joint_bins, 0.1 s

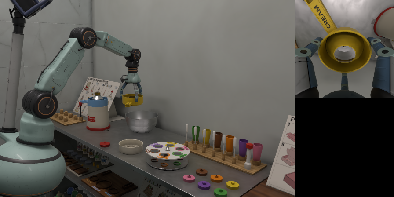R joints -4 24 78 -1 68 -63, 539 33 225, 1 0 -100, 38 92 0, 118, tips 0 -67 148, 58 33 148, -59 33 148. Torso joints 214. Base. Camera -550 -1231 567, 68 71 -20, 72 -69 1

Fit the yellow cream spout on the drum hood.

120 124 129 127 131 128 185 128 128 128 128 128 128 128 128 128 128 128 128 128
